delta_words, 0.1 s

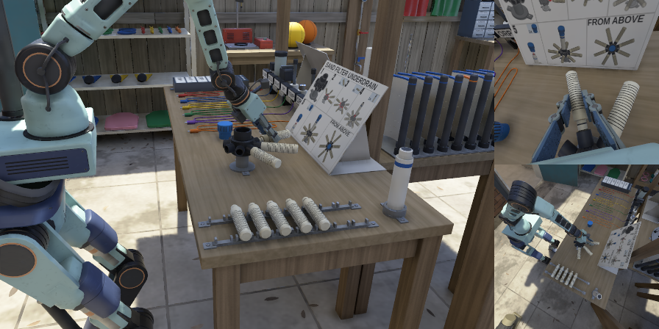R 82 450 1201, 52 77 38, 59 0 -81, 26. Base. Camera 534, 1 42 91, 100 -2 0

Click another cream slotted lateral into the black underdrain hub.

R left 9 near 6 tipaway 0 close 26 B500500500
